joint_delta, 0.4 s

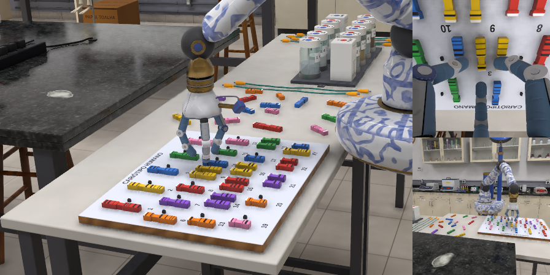R joints -51 44 -20 90 18 49 -36, 474 308 920, 1 0 -100, 50 86 0, 41, tips 0 -29 147, 25 14 147, -24 14 146. Torso joints 578. Base. Camera -128 1631 1506, 38 -85 -35, -92 -39 -5

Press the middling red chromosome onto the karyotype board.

R515485482536515486536501t500500500i500500500m501500500 B500500500
